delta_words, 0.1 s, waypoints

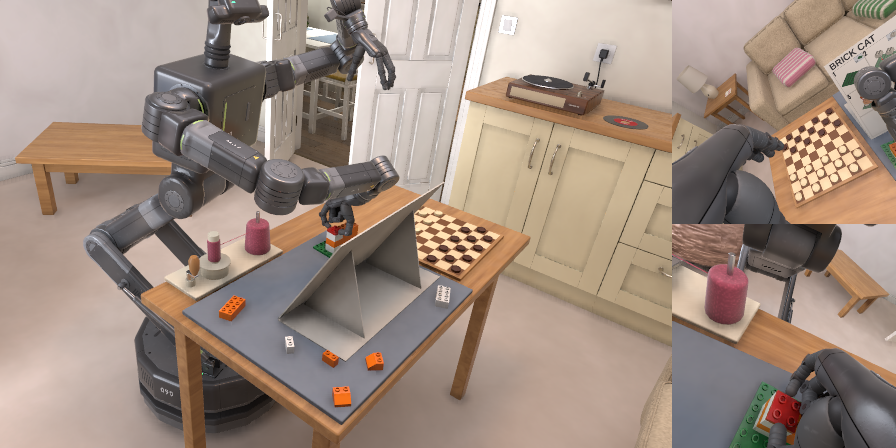R 54 713 1226, -9 98 -20, -73 7 68, 18, tips 18 23 107, 17 68 107, 6 45 63, -10 43 56, -22 42 51. L 120 358 1480, 0 100 0, -84 0 53, 96, tips 15 12 123, 21 -106 124, 4 -106 125, -13 -107 122, -28 -104 102. Base. Camera 785, 4 49 87, 100 -8 0

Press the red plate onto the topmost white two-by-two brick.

R up 2 tipaway 0 open 3t500497500i499504500m500500501r500500500l501499501 L right 0 ccw 1 B500500500
